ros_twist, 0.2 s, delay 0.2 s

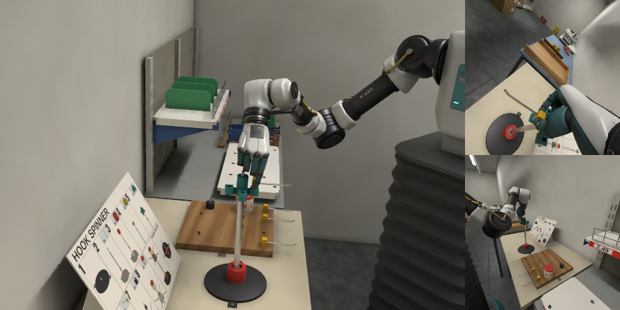R 469 -297 283, 7 -1 -100, 63 77 4, 3, tips 15 34 124, 16 61 125, 6 45 63, -10 42 56, -22 42 51. Base. Camera 1223 509 764, -60 -72 -35, -78 62 6

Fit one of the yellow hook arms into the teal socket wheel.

twist: {linear: {x: -0.001, y: 0.003, z: 0.057}, angular: {x: 0.00, y: 0.00, z: 0.00}}
gripper: {position: 0.015}
thumb: {thumb_x: -0.001, thumb_y: -0.033, thumb_z: 0.000}
index: {index_x: -0.002, index_y: 0.028, index_z: 0.001}
middle: {middle_x: 0.000, middle_y: -0.005, middle_z: 0.025}
ring: {ring_x: 0.001, ring_y: -0.001, ring_z: 0.016}
little: {little_x: -0.002, little_y: -0.010, little_z: 0.021}
cmd_vel: {linear: {x: 0.000, y: 0.000}, angular: {z: 0.00}}
